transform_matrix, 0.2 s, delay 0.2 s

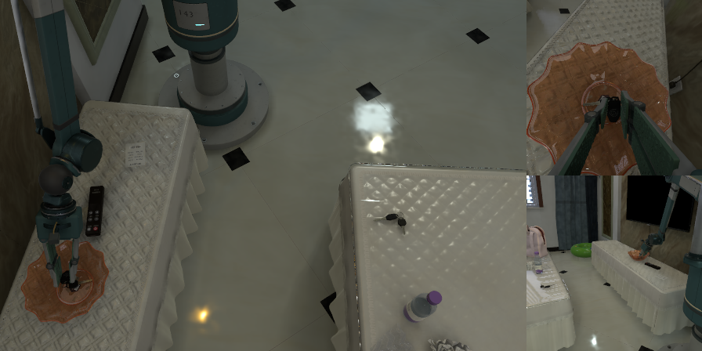R 1067 -219 49, 63 -1 -78, 22 -96 19, 27. Camera 1371 394 1288, -50 -5 -87, -11 99 1
matrix: 0.747 0.222 0.626 1.067 0.295 -0.955 -0.013 -0.219 0.595 0.195 -0.779 0.049; gripper: 0.027

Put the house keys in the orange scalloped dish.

matrix: 0.746 0.224 0.627 1.068 0.296 -0.955 -0.011 -0.219 0.596 0.193 -0.779 0.043; gripper: 0.049
